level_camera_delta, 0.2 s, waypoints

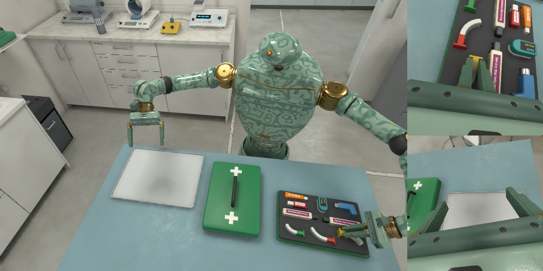R -254 690 640, 2 64 -77, -100 0 -3, 110. L 478 885 358, -73 66 18, 23 0 97, 11. Base. Camera 931, -3 72 70, 100 4 0

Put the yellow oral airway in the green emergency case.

R500501501499500500500 L500504500500499500489 B500501500
